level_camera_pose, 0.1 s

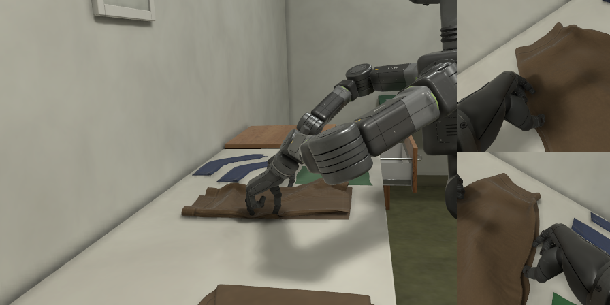R 139 429 1414, -4 96 -29, -99 0 15, 29, tips 15 16 124, 15 77 126, 6 43 74, -10 40 66, -22 39 59. L 67 429 1184, 3 99 15, 97 0 -22, 32, tips 15 -14 124, 15 -79 126, 6 -43 75, -10 -41 66, -21 -39 60. Base. Camera 1227, -1 21 98, 100 7 0
R535607603496596471401500515029t500500500i500500500m500500500r500500500l500500500 L517607546503599515597500478032t500500500i500500500m500500500r500500500l500500500 B500500500

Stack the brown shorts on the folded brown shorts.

R535608604496596471401500515028r499500499 L517608546503599515598500478033t501500500i500498500
